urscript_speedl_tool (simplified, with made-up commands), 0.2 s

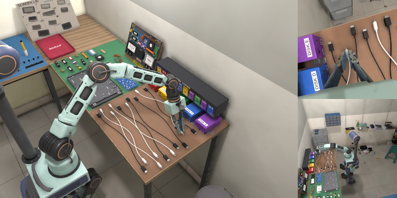R 154 1058 877, 21 94 -26, -79 1 -61, 10. Base. Camera 1082, -1 69 72, 100 1 0

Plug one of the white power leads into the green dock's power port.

speedl(in_tool([0.014, -0.003, -0.069, 0.05, 0.04, -0.17]), a=5)
rq_move(254)
set_base([0.000, 0.000, 0.00])
